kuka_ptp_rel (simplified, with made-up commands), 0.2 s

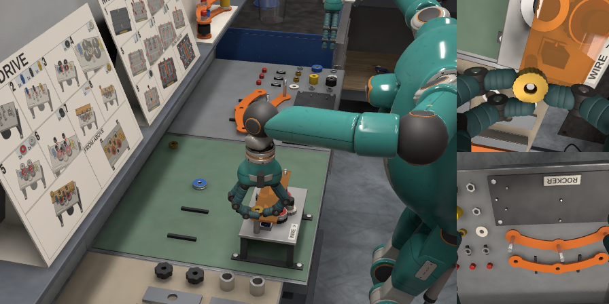R joints 80 91 -37 126 -64 105 150, 321 -294 253, 0 0 -100, -1 100 0, 126, tips 0 -75 146, 12 74 147, -12 74 147. L joints 69 102 -62 102 -77 83 -148, 393 483 126, 0 1 -100, -97 -23 0, 12, tips 0 16 128, 12 -20 131, -12 -5 127. Torso joints 475. Base. Camera 216 1521 919, 20 -83 -52, -97 -23 0

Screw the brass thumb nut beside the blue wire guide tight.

L: PTP_REL {A1 -0.56, A2 0.21, A3 0.36, A4 -0.03, A5 -0.03, A6 -0.11, A7 -2.68}
L: GRIP(0.0)
L: SET_thumb({thumb_x 0.0, thumb_y -1.2, thumb_z -0.2})
L: SET_index({index_x 0.0, index_y 1.0, index_z -0.2})
L: SET_middle({middle_x 0.0, middle_y -0.6, middle_z 1.5})
